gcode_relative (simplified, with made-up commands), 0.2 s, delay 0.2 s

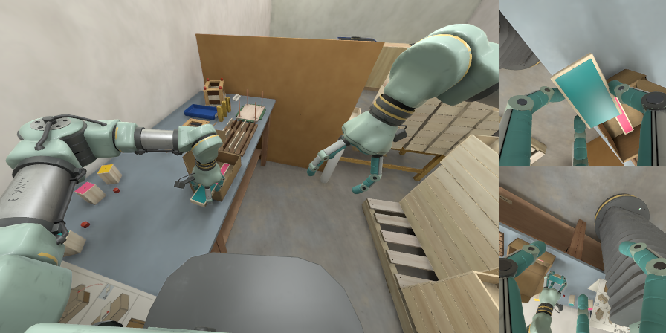R 400 -188 336, 1 26 -97, -97 22 5, 112, tips 0 -64 147, 55 32 147, -56 33 147. L 465 174 136, 3 14 -99, 27 95 14, 60, tips 0 47 146, 26 -21 145, -26 -21 145. Base. Head 3 45. Camera 108 3 632, 71 4 -71, 5 -100 0

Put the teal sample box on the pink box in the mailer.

T1 G91 G1 X0.0 Y0.0 Z0.0 A0.0 B0.0 C0.0 S112.5
T2 G91 G1 X46.8 Y-6.6 Z-7.9 A0.0 B0.0 C0.0 S44.7
